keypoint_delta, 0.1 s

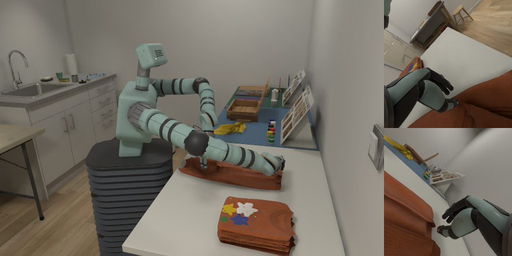R 362 633 1120, 29 88 37, 54 -47 70, 16, tips 13 25 105, 18 54 106, 3 54 105. L 39 620 1170, 3 99 11, 17 -11 98, 19, tips 13 -23 104, 18 -55 105, 4 -55 105. Base. Camera 690, -1 35 94, 100 3 0

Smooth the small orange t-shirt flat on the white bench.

R501496501496503495502499502t500499500i500501500m500500500 L500498501498500494500498503t500500500i500499499m500500500 B500500500
